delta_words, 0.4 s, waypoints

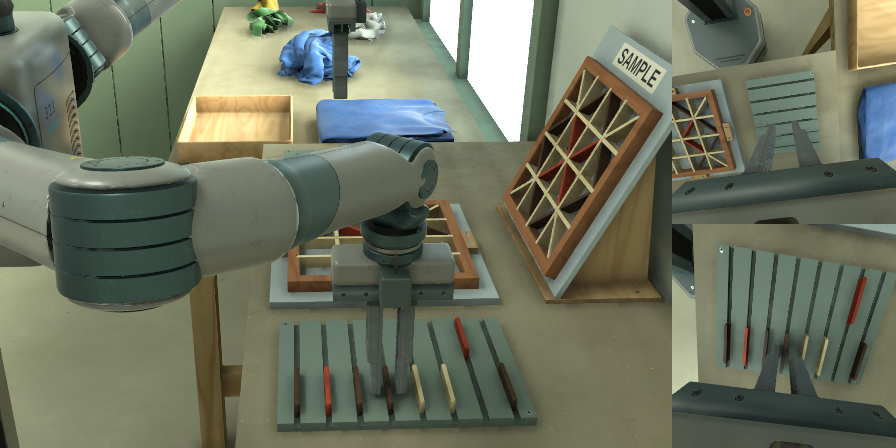R 62 584 804, 0 100 0, 100 0 4, 18. L 9 446 1500, 0 100 0, -4 0 100, 30. Camera 602, 0 43 90, 100 0 0

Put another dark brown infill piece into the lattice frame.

R down 4 tipaway 0 close 18 L right 0 tipaway 0
